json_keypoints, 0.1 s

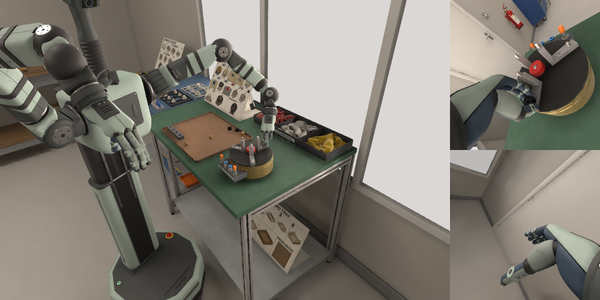R 524 -249 458, 0 0 -100, 100 0 0, 81, tips 13 -10 103, 18 89 104, 3 89 105, -11 90 102. L 456 427 107, 0 -1 -100, -40 92 -1, 16, tips 15 -25 104, 21 -53 105, 4 -54 105, -9 -36 47. Base. Camera 979 -505 762, -53 65 -54, 80 59 -7
{"right": {"points": [524.0, -248.7, 578.4, 473.5, -248.8, 458.4, 574.1, -248.8, 458.3], "thumb": [12.5, -10.3, 103.3], "index": [17.7, 89.0, 104.3], "middle": [3.3, 89.5, 105.3], "ring": [-10.5, 89.9, 102.2]}, "left": {"points": [455.4, 428.3, 226.8, 448.4, 443.8, 106.6, 462.7, 410.9, 106.9], "thumb": [15.3, -25.3, 103.8], "index": [20.9, -53.1, 105.0], "middle": [4.5, -54.4, 105.1], "ring": [-8.6, -36.3, 46.8]}, "base": [0.0, 0.0, 0.000]}

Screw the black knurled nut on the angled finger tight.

{"right": {"points": [524.9, -248.6, 578.1, 474.4, -248.8, 458.2, 575.0, -248.8, 458.0]}, "left": {"points": [460.3, 427.8, 227.8, 451.8, 445.0, 107.9, 468.8, 412.5, 107.7], "thumb": [15.3, -25.3, 103.5], "index": [20.5, -53.3, 104.5], "middle": [4.5, -55.4, 105.1], "ring": [-8.6, -35.5, 47.3]}}
